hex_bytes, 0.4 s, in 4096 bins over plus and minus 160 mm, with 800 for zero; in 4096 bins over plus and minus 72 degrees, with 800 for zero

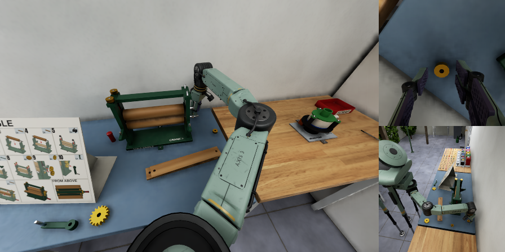R 38 474 641, -11 99 7, -55 0 -83, 46. Base. Camera 514, 0 68 73, 100 0 0

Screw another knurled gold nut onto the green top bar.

80D7FC8A480180381BD96800800800
